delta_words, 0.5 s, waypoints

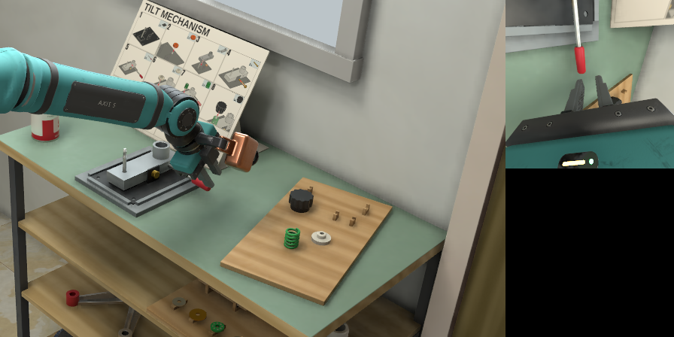R 1 894 1545, 39 83 39, 40 -54 74, 22. Camera 962, 5 49 87, 100 -10 0

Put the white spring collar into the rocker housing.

R right 151 up 19 near 79 tipnear 21 ccw 27 tipright 17 open 7
